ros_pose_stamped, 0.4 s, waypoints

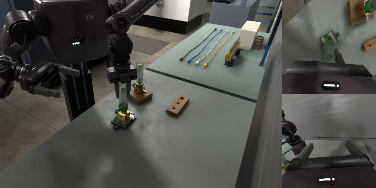R 438 -182 300, 74 66 -9, 66 -75 -5, 110. L 389 42 149, 0 0 -100, 25 97 0, 35. Base. Camera 1009 -307 628, -68 48 -56, 57 82 2
right_pose: {position: {x: 0.4376, y: -0.1820, z: 0.3003}, orientation: {x: -0.696, y: -0.247, z: -0.624, w: 0.255}}
right_gripper: {position: 0.1100}
left_pose: {position: {x: 0.3889, y: 0.0420, z: 0.1492}, orientation: {x: 0.128, y: 0.992, z: 0.000, w: 0.000}}
left_gripper: {position: 0.0349}
base: {forward: 0.0000, left: 0.0000, turn_left: 0.000}

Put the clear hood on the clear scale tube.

right_pose: {position: {x: 0.4379, y: -0.1827, z: 0.3000}, orientation: {x: -0.696, y: -0.248, z: -0.624, w: 0.255}}
left_pose: {position: {x: 0.3901, y: 0.0437, z: 0.1492}, orientation: {x: 0.129, y: 0.992, z: 0.002, w: 0.003}}
left_gripper: {position: 0.0007}
base: {forward: -0.0006, left: 0.0000, turn_left: 0.000}
